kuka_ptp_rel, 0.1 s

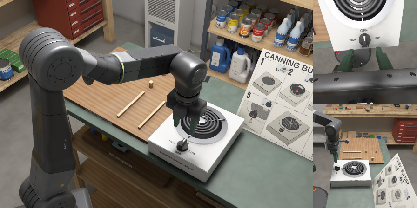R joints -19 21 85 0 73 -16, 497 79 175, 1 0 -100, 57 -82 0, 46. Torso joints 446. Base. Camera 164 -563 964, 25 67 -70, 94 -34 1

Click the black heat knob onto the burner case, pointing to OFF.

PTP_REL {A1 0.00, A2 -0.41, A3 -0.68, A4 -0.01, A5 1.05, A6 0.00}
GRIP(75.4)
